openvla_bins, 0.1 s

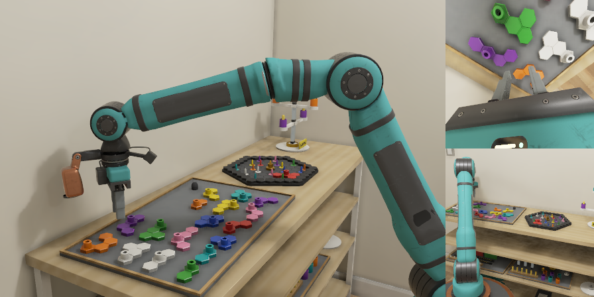R -256 152 1067, 0 96 27, 40 24 -88, 36. Camera 511, 0 -97 -26

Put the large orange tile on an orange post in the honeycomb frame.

115 133 117 128 128 128 83
